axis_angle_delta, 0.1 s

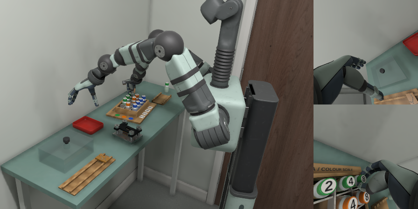R 492 -520 77, 0 -6 -100, 51 -86 5, 20, tips 12 23 104, 20 56 106, 5 56 105, -8 36 47. L 561 29 271, 0 0 -100, -100 0 0, 81, tips 13 10 103, 18 -89 104, 3 -89 105, -11 -90 102. Base. Camera 160 1061 825, 10 -89 -45, -99 -15 8

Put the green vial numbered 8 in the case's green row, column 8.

right position: 0.1 0.0 0.0; rotation: 0.76 0.64 0.06 0.1; gripper: 2.1; thumb: 0.0 -0.1 0.0; index: 0.0 0.1 -0.1; middle: 0.0 0.0 0.0; ring: 0.0 0.0 0.0
left position: 0.0 0.0 0.0
base: 0.0 0.0 0.0
